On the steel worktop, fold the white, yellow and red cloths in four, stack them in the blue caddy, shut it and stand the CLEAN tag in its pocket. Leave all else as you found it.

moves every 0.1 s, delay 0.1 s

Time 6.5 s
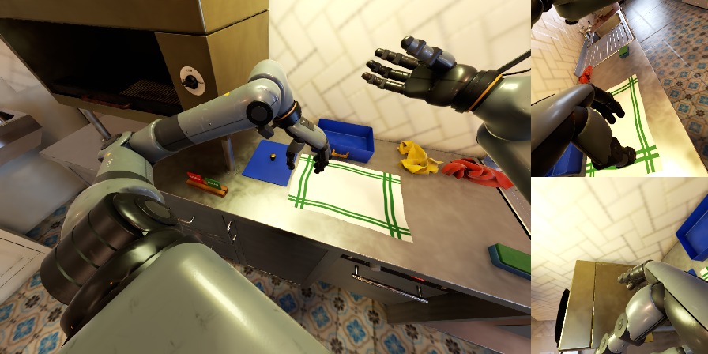C549 R568517349419452534509547588096t517487622i529606623m506607625r482607621e615569231 L527582332500600500400500507049t517486624i527420625m506420625r484419621e421568326 E536549

R567479503493511557500e494527488
R565488503492508558500e492526493
R558496504491504558500
R548503507490500558500
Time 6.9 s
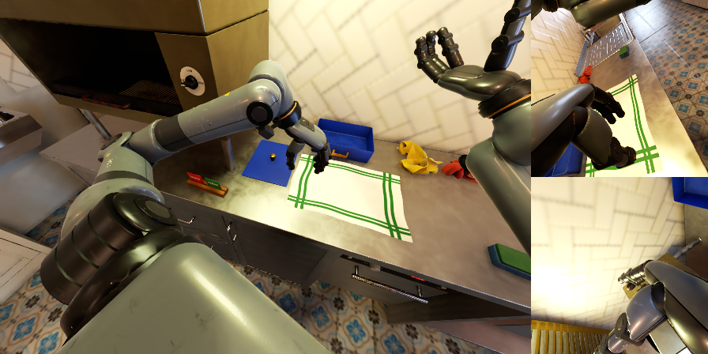C549 R594510350475416548481553583096t517487622i529606623m506607625r482607621e614577228 L527582332500600500400500507049t517486624i527420625m506420625r484419621e421568326 E536549

R535508509490495557500e483522511
R520514512489490556500e481520515
R503519514487486554500e479518517
R489523515485483552500e478515519
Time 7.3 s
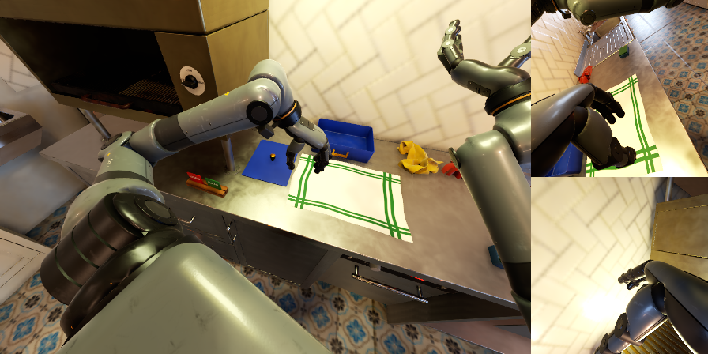C549 R610515355538432563435529570096t517487622i529606623m506607625r482607621e607585231 L527582332500600500400500507049t517486624i527420625m506420625r484419621e422568326 E536549

R477528516483480549500e478512519
R468535517479478546500e481509518
R462543515472478543500e485503516
R461551511466480538500e491498514
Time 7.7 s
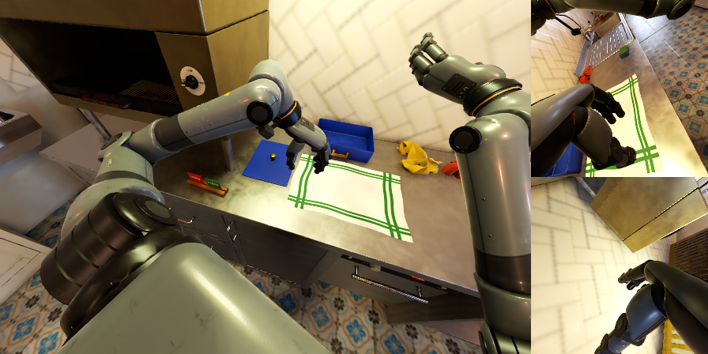C549 R600531363544488589411487543096t517487622i529606623m506607625r482607621e598591239 L527582332500600500400500507049t517486624i527420625m506420625r484419621e422568326 E536549

R467557505463484531500e498493510
R477560499461488524500
R488559492461492519500
R499555485462497515500
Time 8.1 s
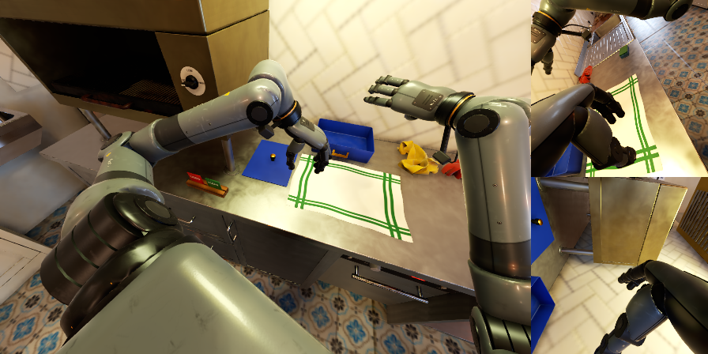C549 R586559365516553583412469536096t517487622i529606623m506607625r482607621e596589244 L527582332500600500400500507049t517486624i527420625m506420625r484419621e422568326 E536549

R507549480463500511500
R512542477466502508500
R514535476469504507500e510485501
R516528476472506505500e510486500
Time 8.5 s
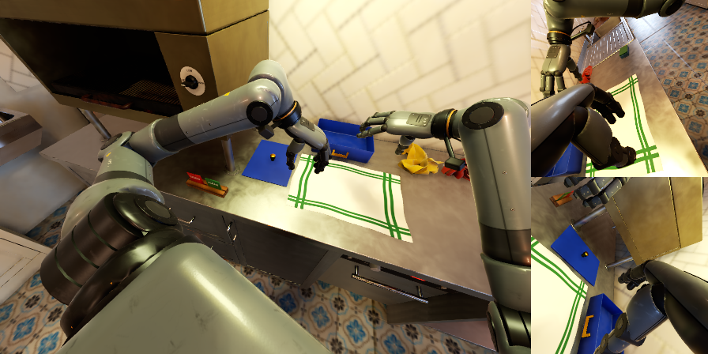C549 R588581354504590544417478552096t517487622i529606623m506607625r482607621e599584245 L527582332500600500400500507049t517486624i527420625m506420625r484419621e422568326 E536549

R516522477476506503500e508488500
R514516480480505503500e506490500
R511511483484504503500
R510508486487504501500
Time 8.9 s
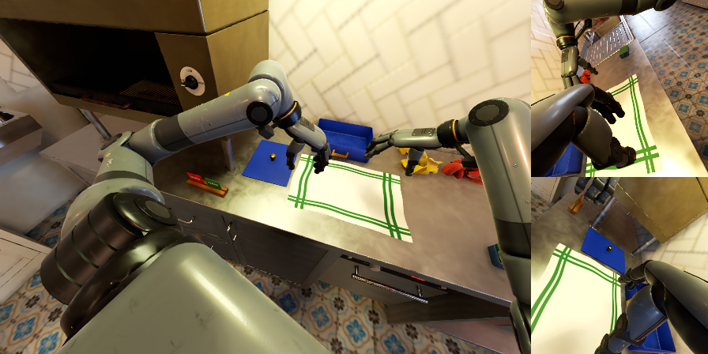C549 R594591344501599511423493564096t517487622i529606623m506607625r482607621e603579245 L527582332500600500400500507049t517486624i527420625m506420625r484419621e421568326 E536549

R507505490491503500500
R504502495495501500500
R501501498
hold
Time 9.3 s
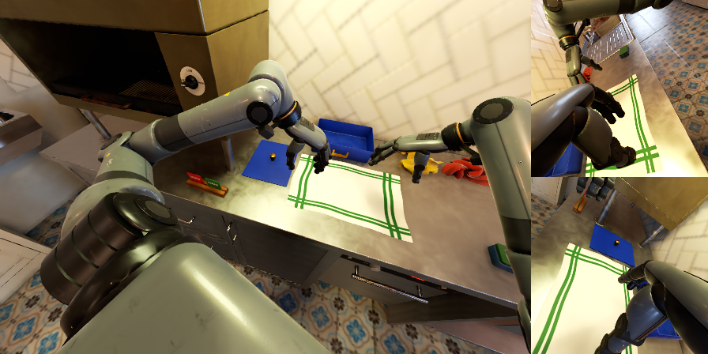C549 R597593340500600500425500567096t517487622i529606623m506607625r482607621e604577245 L527582332500600500400500507049t517486624i527420625m506420625r484419621e422568326 E536549

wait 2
B500500498
B500500492
B500500483
B500500473
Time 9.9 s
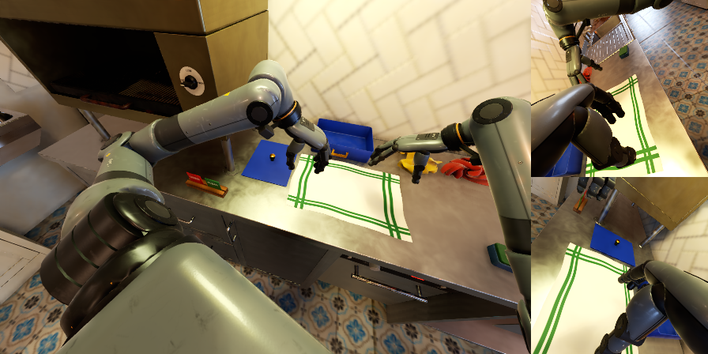C549 R597593340500600500425501566096t517487622i529606623m506607625r482607621e604577245 L527582332500600500400500507049t517486624i527420625m506420625r484419621e422568326 E536549

R502500499 L502500499 B500500464
B500500456
B500500449
R501499499 B500500443
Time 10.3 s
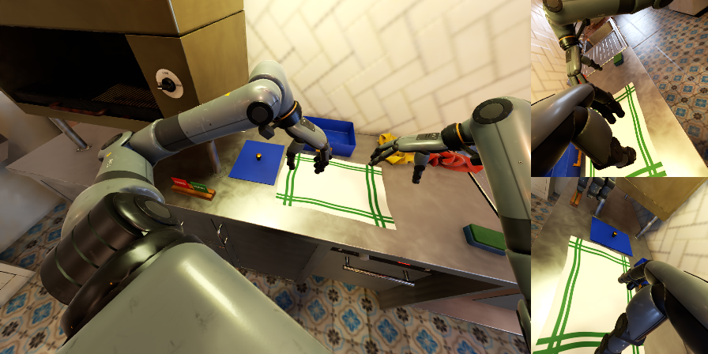C549 R597593340501600500425501566096t517487622i529606623m506607625r482607621e604577245 L528582331500600500400500507049t517486624i527420625m506420625r484419621e422568326 E536549

B500500437
B500500432
R501500499 L501499499 B500500427
R501500499500501501500 B500500423
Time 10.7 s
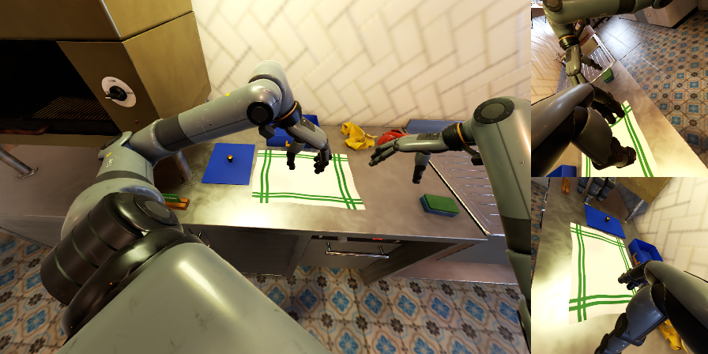C549 R597592340500600500425501566096t517487622i529606623m506607625r482607621e604577245 L528582331500600500400500507049t517486624i527420625m506420625r484419621e422568326 E536549

L501500499 B500500420
B500500419
B500500418
B500500418
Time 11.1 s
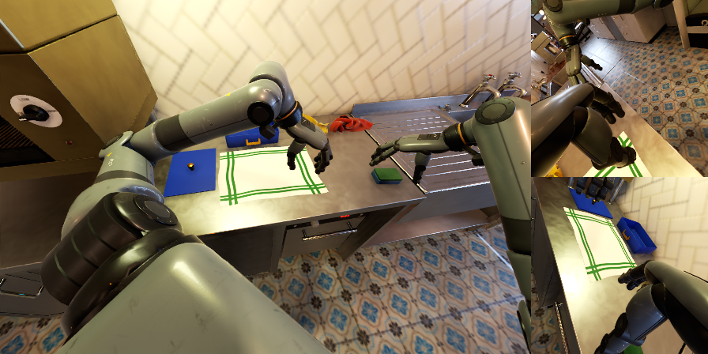C549 R597593340500600500426500567096t517487622i529606623m506607625r482607621e604577244 L528582331500600500400500507049t517486624i527420625m506420625r484419621e422568326 E536549

B500500419
R500500499 B500500422
B500500425
B500500429
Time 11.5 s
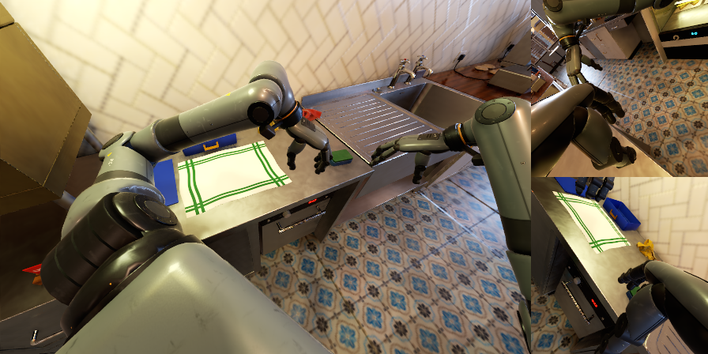C549 R597593339499600500426500567096t517487622i529606623m506607625r482607621e604577244 L528582331500600500400500507049t517486624i527420625m506420625r484419621e422568326 E536549

R499499500 B500500434
B500500440
L499500500 B500500447
B500500454
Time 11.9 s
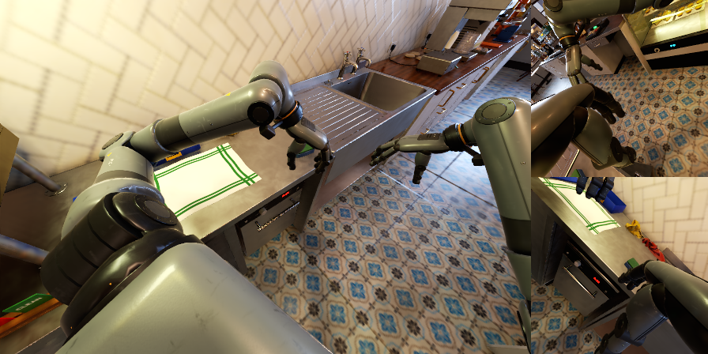C549 R597593340499600500426500567096t517487622i529606623m506607625r482607621e604577244 L528582331500600500400500507049t517486624i527420625m506420625r484419621e422568326 E536549

R498500500 B500500463
L498500500 B500500471
B500500479
R499499501 B500500487
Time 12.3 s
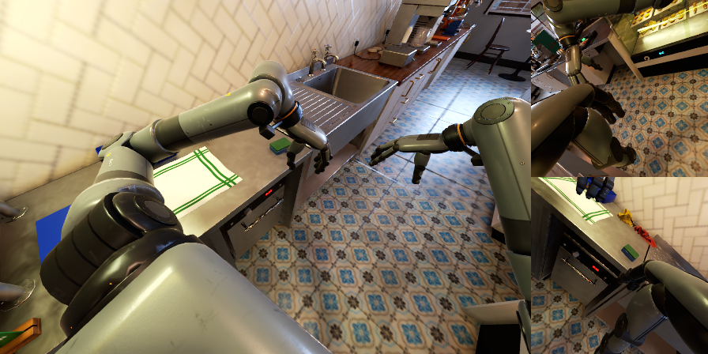C549 R597593340499600500426500567096t517487622i529606623m506607625r482607621e604577245 L527582331500600500400500507049t517486624i527420625m506420625r484419621e421568326 E536549

R499500501500499499500 B500500496
R499500501 L499500501 B501500505
R499500501500500500500 B503500513
B504500522
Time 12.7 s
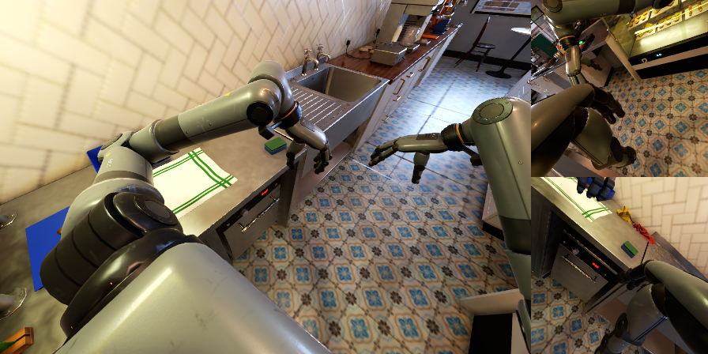C549 R597593340500600500425500566096t517487622i529606623m506607625r482607621e604577245 L527582332500600500400500507049t517486624i527420625m506420625r484419621e421568326 E536549

R499500501 L499500501 B506500529
B508500536
B509500542
B510500548
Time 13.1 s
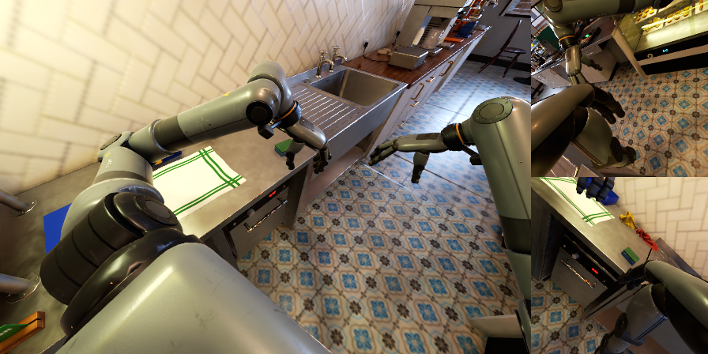C549 R597593340500600500425500567096t517487622i529606623m506607625r482607621e604577245 L527582332500600500400500507049t517486624i527420625m506420625r484419621e421568326 E536549

R499500501 B512501554
L499500500 B513501560
B514501565
B515501568
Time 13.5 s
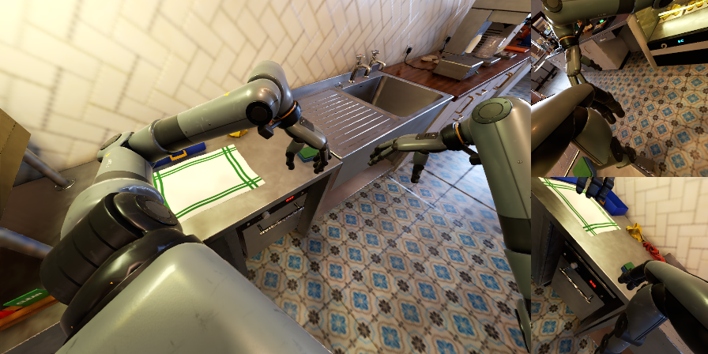C549 R597593340500600500425500567096t517487622i529606623m506607625r482607621e604577245 L527582332500600500400500507049t517486624i527420625m506420625r484419621e421568326 E536549

L499499500500499500500 B516501573
R499500500 B517501577
B517501580
B517502582
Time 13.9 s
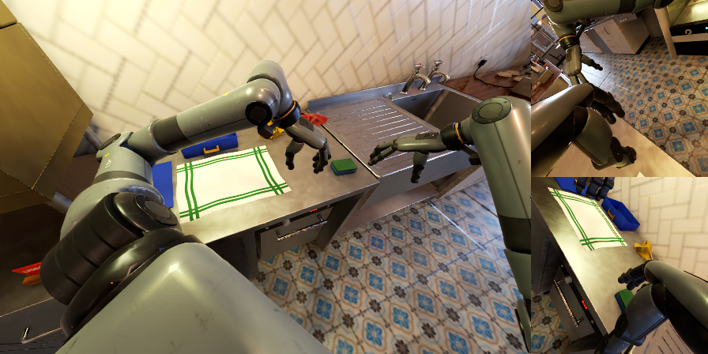C549 R597593340500600500425500567096t517487622i529606623m506607625r482607621e604577245 L527582332500600500400500506049t517486624i527420625m506420625r484419621e421568326 E536549

B518502583
B519502583
B518502582
B518502582
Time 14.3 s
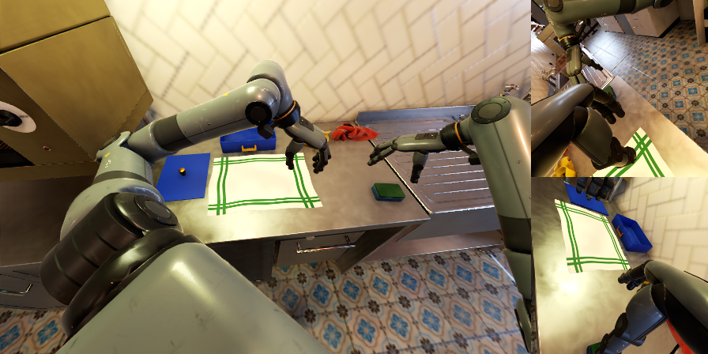C549 R596593340500600500425500567096t517487622i529606623m506607625r482607621e604577245 L527582332500600500400500506049t517486624i527420625m506420625r484419621e421568326 E536549

B518502580
B517502577
B516502574
B515502571
